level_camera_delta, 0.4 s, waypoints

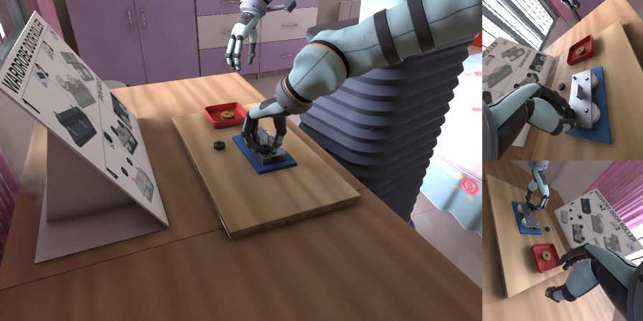R 5 263 826, -1 100 0, -61 0 -79, 44, tips 12 11 105, 20 68 105, 5 68 105. L 43 335 547, 0 100 -1, 89 -1 -46, 18, tips 15 -23 105, 20 -56 106, 5 -52 105. Base. Camera 392, 0 55 83, 100 0 0

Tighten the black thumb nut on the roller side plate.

R500500500500500500501t500499500i500501500m500500500 L501498502500429500514t499505500i500494500m500490500 B500500500
